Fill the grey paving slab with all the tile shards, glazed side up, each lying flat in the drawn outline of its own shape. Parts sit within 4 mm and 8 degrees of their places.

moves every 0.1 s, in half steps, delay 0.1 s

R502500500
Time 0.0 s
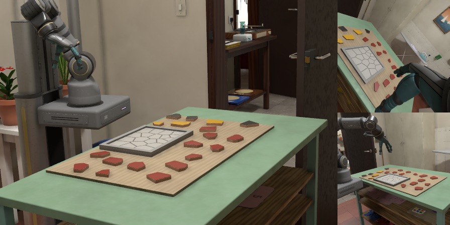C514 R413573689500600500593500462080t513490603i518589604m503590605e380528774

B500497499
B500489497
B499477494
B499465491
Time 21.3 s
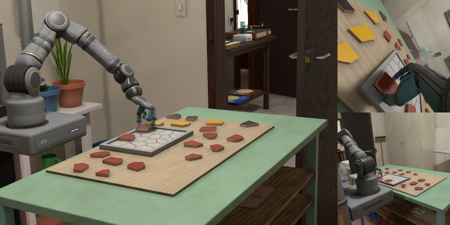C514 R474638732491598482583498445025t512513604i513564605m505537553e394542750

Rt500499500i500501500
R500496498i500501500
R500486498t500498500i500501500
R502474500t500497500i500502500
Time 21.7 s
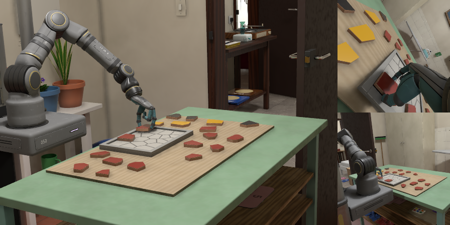C514 R474638732491598482583498445027t512512604i513567606m505537553e394542750

R512456510504498499500t500495500i500505500m500500501
R527446523505496497500t500490500i500510500m500499505
R556454551513490493500t500492500m500500505
R582472578518486490500m500500505
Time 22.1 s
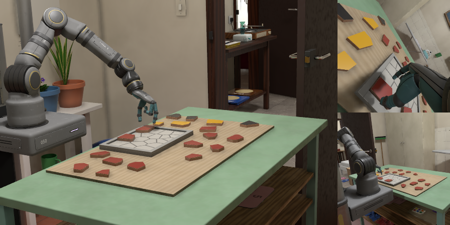C514 R476631734492598484584498446037t512505604i513573606m505537556e393540748

R606488604524482487500m500500505
R621496615527480484500
R628498622531480483500
R631502623534480485500
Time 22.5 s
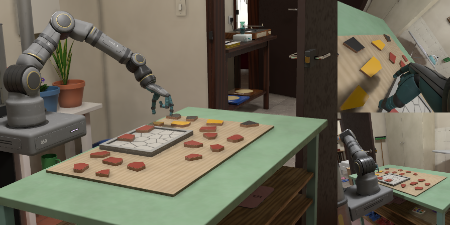C514 R492629750500600495588498453042t512502604i513577606m505537561e399543748

R628518622532480485500m500500501
R621538613530480487500
R595552592526484488500
R569554565521488491500
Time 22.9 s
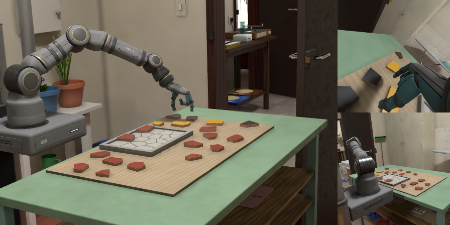C514 R512632769506599510593498462042t512502604i513577606m505537562e413556747

R539540537
R520524518
R507510505
hold
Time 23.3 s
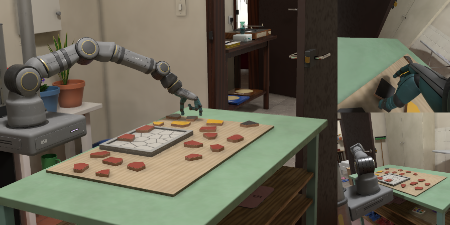C514 R519638775508598518594498466042t512502604i513577606m505537562e420567746

hold
hold
R498516500t500503500i500499500
R494528501t500508500i500493500
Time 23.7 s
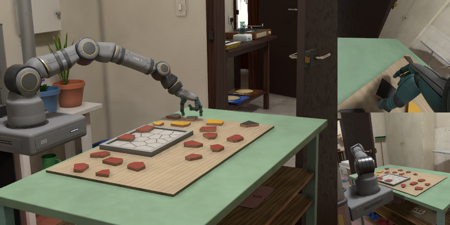C514 R519638775509598518594498466042t512502604i513577606m505537562e420568746

R494528501t500512500i500490500
R496514501t500511500i500490500
Rt500510500i500490500
Rt500502500i500497500
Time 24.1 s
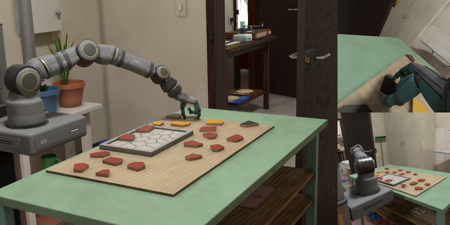C514 R518642776509598518594498466026t512513604i513567606m505537562e420570746

R500496498t501506499i501493499m500500498
R500494498t501510498i501489498m500500497
R500486498
R499474494500498500500t501513498i501487498m500500497
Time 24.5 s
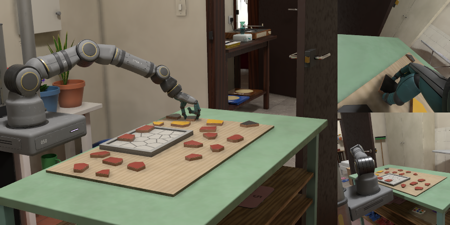C514 R518642776509598518594498466022t513515604i513563605m505537560e420570746

R497456484500492500500m500500497
R493440469500482500500
R489440439500462502500m500500497
R481446412500442502500
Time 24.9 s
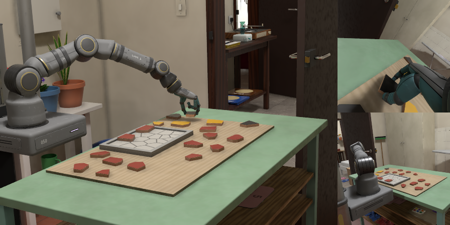C514 R518636774508598518596498471021t513516604i513563606m505537557e419565745

R476464391500428502500
R472478381502420500500m500500498
R471488375502414500500
R472488369502408498500
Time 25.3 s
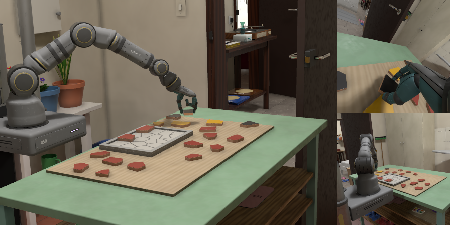C514 R514632757499598519600500506021t513516604i513563606m505537555e422550725

R472486363502404498500m500501498
R473484354503400497500
R472488351505400497500
R473496354506404499500
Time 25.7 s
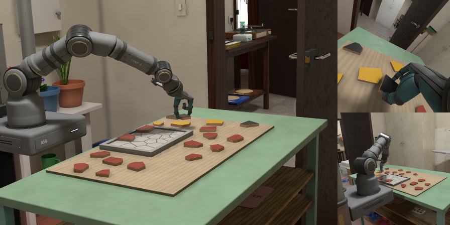C514 R509631737490598516584500554022t513516604i513563606m505538553e425553693

R476514378506422499500
R481530410504442499500
R486530446502466502500
R492520471
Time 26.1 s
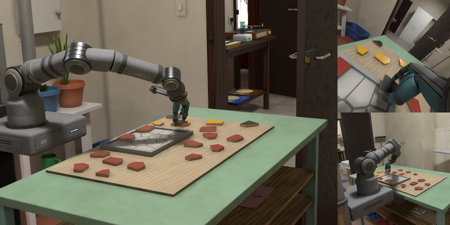C514 R505633719485598512556498583022t513516604i513563606m505538552e425565679

hold
hold
hold
hold
R496502501500496500500
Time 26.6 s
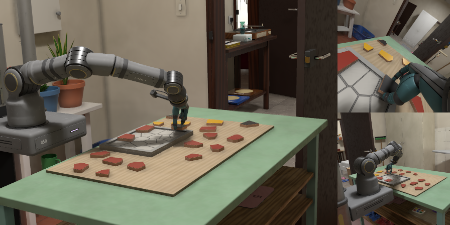C514 R505635717484598512552498585022t513516604i513563606m505538552e426569678

R492508502500494500500
R492512502
R496516501
R500514500
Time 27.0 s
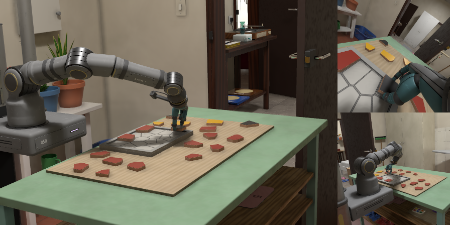C514 R504636717484598512550498587022t513516604i513563606m505538552e426569678

R502512500
hold
Rt500513498
hold
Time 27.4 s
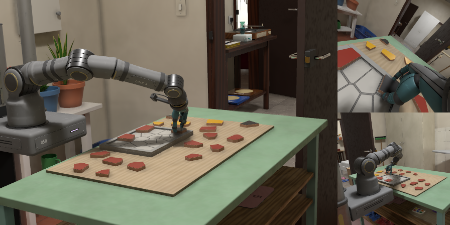C514 R504638718483598511550498587022t513516604i513563606m505538552e427571679

hold
Rt500506499i501493499
R500500500t501500500i500499500
Rt501499500i500501500
R500496498t501499500i500502500
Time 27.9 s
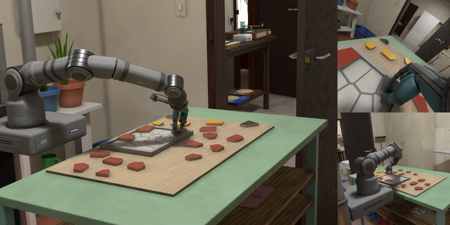C514 R504638717483598511550498587023t512515604i513563606m505538552e427571679

R498486498t500498500i500502500
R498472500t500497500i500503500
R498456511500512498500t500492500i500508500m500499504
R499448525499526496500t500487500i500513500m500498506
